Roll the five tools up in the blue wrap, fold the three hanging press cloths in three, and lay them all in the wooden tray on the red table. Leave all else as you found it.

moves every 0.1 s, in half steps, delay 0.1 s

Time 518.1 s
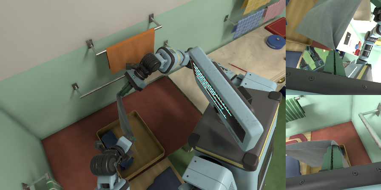C556 R466709390430558458449500586002e563710449 L487709332539565565546425547002e488717237

R465528485502500500500 L502528498490498497500
R469532487 L502532498490498495500
R471536486 L502536500488498495500
R473540486500500500500e486512483 L502540500488498495500
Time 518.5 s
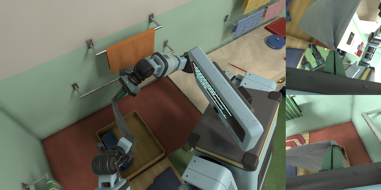C556 R459715387430558459449500586002e560712445 L487715332540568561544427553002e489718237

R477540488 L502540500488496495500
R483530491 L502532500488496495500
R490522495 L502522500492498497500
R496510498 L500510500496500498500
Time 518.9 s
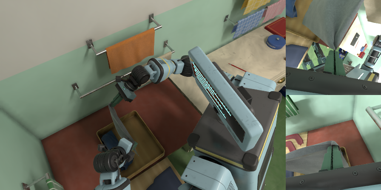C556 R455723385430558458449500586002e557716441 L487723332541572556540431561002e488720237

R500504500
hold
hold
hold
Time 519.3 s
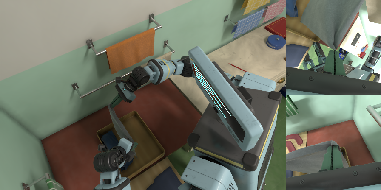C556 R455724384430558459449500586002e557716441 L487724332541573555540431561002e488720238

hold
hold
hold
hold
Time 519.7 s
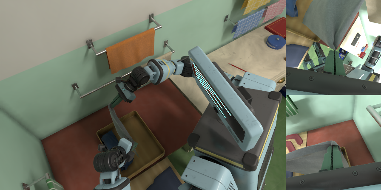C556 R455724384430558459449500586002e557716441 L487724332541573555540431561002e488720238

hold
R502508500502500496500 L504508500494494497500
R504516500503500494500 L506518499485488493500
R508524499505500492500 L508526499479484492500
R512532501507500489500 L512532501475482490500
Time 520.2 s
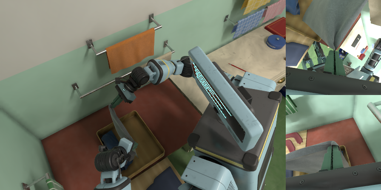C556 R455725384432561459449500586002e557716441 L488725332540574553535434566002e488720238

R514534503507500489500 L516536503475482490500
R515534507507500489500 L517534507475484490500
R519536510507500489500 L519534510477486490500
R521538514507500489500 L521538512477486490500
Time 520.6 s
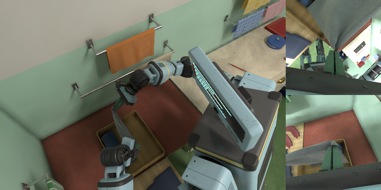C556 R459734385438569463449500586002e558717442 L491734334540581543519447583002e486722242

R523538516505500490500 L523538516479486490500
R526536518505500490500 L526538518479486490500
R530538520505500492500e518504521 L530538520479488490500
R534538521505498492500 L534538521481490490500
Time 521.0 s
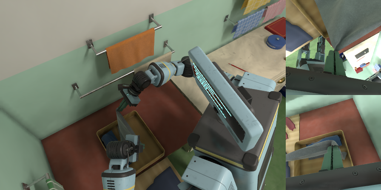C556 R464742389443575466449500586002e561719445 L497742337542584534506460592002e483725248

R536538525505498492500 L538540523481490490500
R540542525505498492500 L540540525481490488500
R542542526505498492500 L540540527483492487500
R543540528505498492500 L542540526485494489500
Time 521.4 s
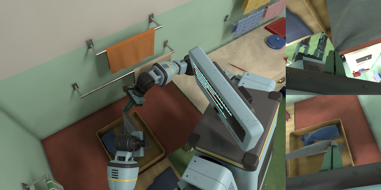C556 R472750393448579468448500586002e565721449 L504750342546585526497472596002e480729254

R534532523 L536532521487496491500
R525520516502500498500 L525522514492496495500
R513512507502500498500 L513510507496498496500
R502504502
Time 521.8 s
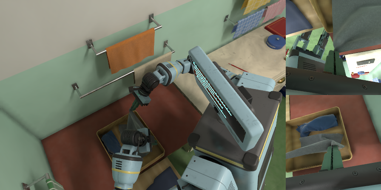C556 R479757398451582470448500585002e571725454 L512757347551584520492482598002e479734261

R500500500
hold
L500500500
hold
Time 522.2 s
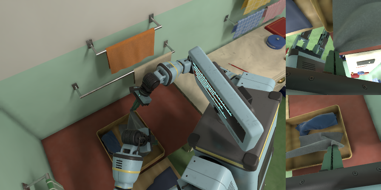C556 R480757398452582470448500585002e571725454 L513757347552583519492482598002e479734262

hold
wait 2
R492490495 L492488495500500502500
R481478490 L483476487502498504500
R472466482 L472464482504498504500
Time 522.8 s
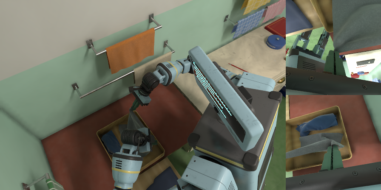C556 R478755397452582470448500585002e569723453 L511755346550584520491481598002e479732260

R466460479 L466456479504498504500
R464456477500500502500 L464452477503496506500
R464458477 L464452477503496506500
R464456477 L466452477505498506500
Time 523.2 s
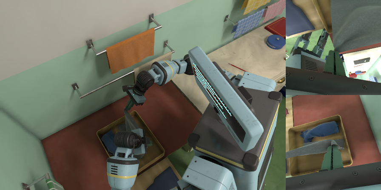C556 R470746393451582470448500585002e562718446 L503745341546585524490478597002e479726255

R464456477e471466466 L466452477505498506500
R464456479500500502500e473464466 L464452477504496504500
R464458479 L464452477502496504500
R464458477 L464452477503498506500
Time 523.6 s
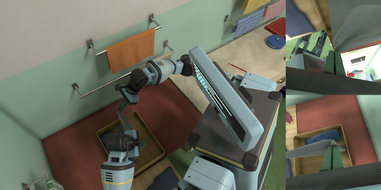C556 R462736388451582470447500585002e555711438 L495734336543586528488475596002e480721251

R464456477500500502500 L464452479505498506500
R464456477 L466452479505498506500
R466458479 L468454479503496506500
R473466484500500502500 L472462482502496504500
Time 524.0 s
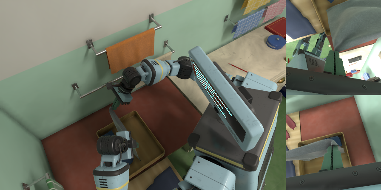C556 R455728383451581470447500585002e550706430 L488724332539587531488471595002e480718250

R481478490 L481476488502498502500
R492490495 L492488495
R498496498 L498496498500500502500
hold
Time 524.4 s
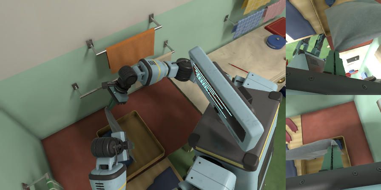C556 R452723381450581470447499585002e548702424 L484720329537587533487470595002e480716250

hold
hold
hold
hold
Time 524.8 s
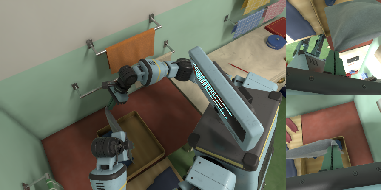C556 R452723381450581470447499585002e548702424 L484720329536587533487470595002e481716249

hold
hold
hold
hold
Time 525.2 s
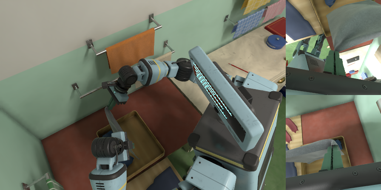C556 R452723381450581470447499585002e548702424 L484720329536587533487470595002e481716249

hold
hold
hold
hold
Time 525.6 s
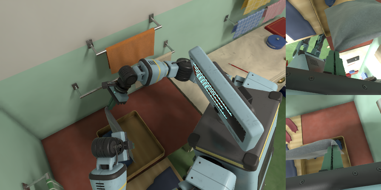C556 R452723381450581470447499585002e548702424 L484720329536587533487470595002e480716249

hold
hold
hold
hold
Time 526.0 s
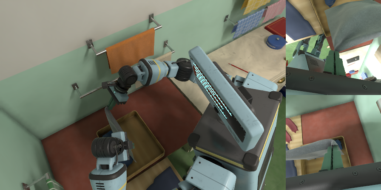C556 R452723381450581470447499585002e548702424 L484720329536587533487470595002e480716249

hold
hold
hold
hold
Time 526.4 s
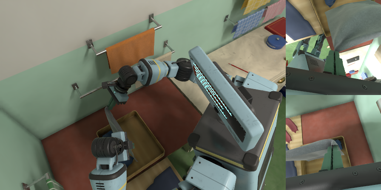C556 R452723381450581470447499585002e548702424 L484720329536587533487470595002e480716249

hold
hold
hold
hold
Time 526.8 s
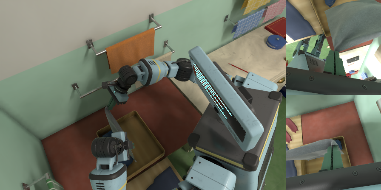C556 R452723381450581470447499585002e548702424 L484720329536587533487470595002e480716249

hold
R500502500
R502506502 L504506502
R506512503 L506512503
R510516505 L510516503500500498500
R514518505498498500500 L516518505
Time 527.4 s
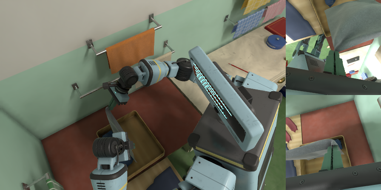C556 R453725381450581470447499585002e548703425 L485722330536587533487470595002e481716249

R519518506 L521518506
R523516510 L523516508500500498500
R527514510 L525512510
R529512512 L527512512500500498500
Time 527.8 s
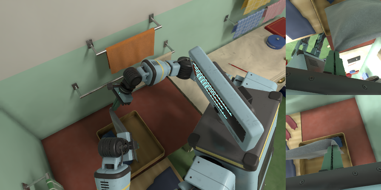C556 R457729383450581469447500585002e551707431 L490725331537587533487470595002e481717248

R531512515e519504534 L531512515500500496500
R532514521 L534512521
R536512525 L538512525500500496500
R540514527 L540512527497500494500
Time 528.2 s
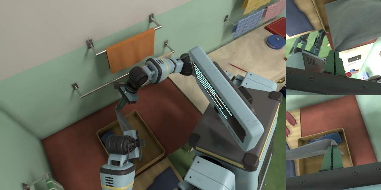C556 R464732387450581469447500585002e555709439 L497728335539586533487470595002e481719250

R540514525 L538514525497500494500e490504521
R536518523 L536518523497502494500e491504517
R534522521 L534522521
R532524521 L532524521500500496500
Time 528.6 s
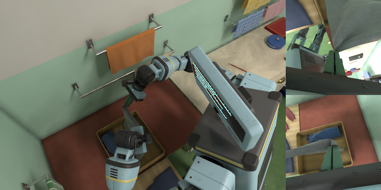C556 R473735392450581469447500585002e562713447 L506732341543585531486473595002e479720254

R530530521 L530530520499500494500
R528532520 L528534518499500494500
R526536518 L526536518500500496500
R523538516 L523538516498500496500
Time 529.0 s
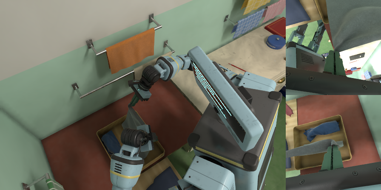C556 R480742396450581468447500585002e568717453 L512738345546584530485474595002e478724258

R519532512e521512516 L519530512
R513524509 L513522509500500498500
R506510503 L506512503
hold
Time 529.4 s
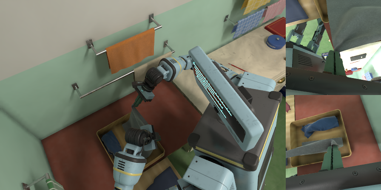C556 R483748399450581468447500585002e573721457 L516745348548583529485475596002e478728260

hold
hold
hold
hold
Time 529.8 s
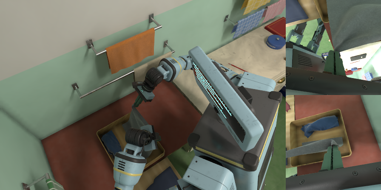C556 R483748399450581469447500585002e573721457 L516745348548583530485474596002e478728260

hold
hold
hold
hold
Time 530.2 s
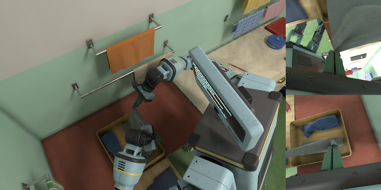C556 R483748399450581469447500585002e573721457 L516745347548583530485474596002e478728260

hold
hold
hold
R490504495 L490504495
R479510490 L479508488498498500500
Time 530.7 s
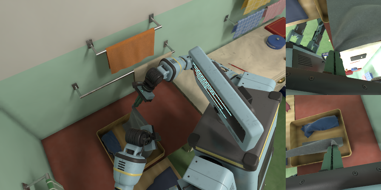C556 R483749399450581468447500585002e572721457 L515745347547583530485474596002e478728259

R470516482 L470514480496498502500
R464520479 L464520477496498504500
R460524479502502500500 L462524477494498505500
R462526479502502498500 L462526479494498505500
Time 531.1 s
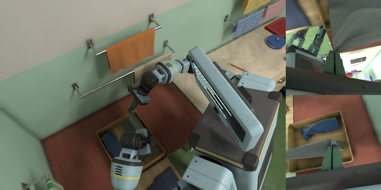C556 R476752395451581469447500585002e568722453 L509748343545584528484476596002e480727255

R464528481 L464530479494498505500
R466532483 L466532479496496504500
R466534483502500500500 L466534481496496504500
R468536483 L468536483494498505500
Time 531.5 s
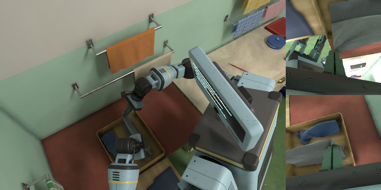C556 R467760390452582470447500585002e560725443 L500756338542587526483479596002e483727249

R469540485502500498500 L468540483494498505500
R469544487 L469544485494498505500
R471546484502500498500 L471548486494498505500
R473550486e481512464 L473552486494496505500
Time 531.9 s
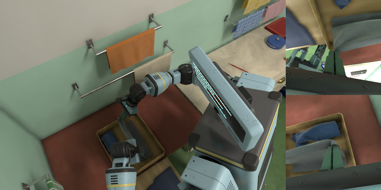C556 R461768387453583470447500585002e557728437 L494764335539589523482482597002e484728247

R473554488502500498500e481512462 L473556486496496504500
R475556490502502498500 L475556488496496504500
R481546492502502498500 L481546492496498504500
R488528495 L488530495496498504500
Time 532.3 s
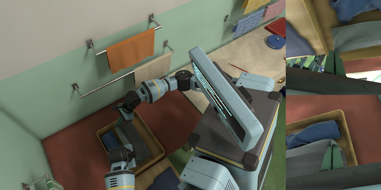C556 R456781385455584471447501585002e553732429 L488777333536591522480485597002e486731245

R494514499502500500500 L496516496
hold
R500500500 L500500500
hold
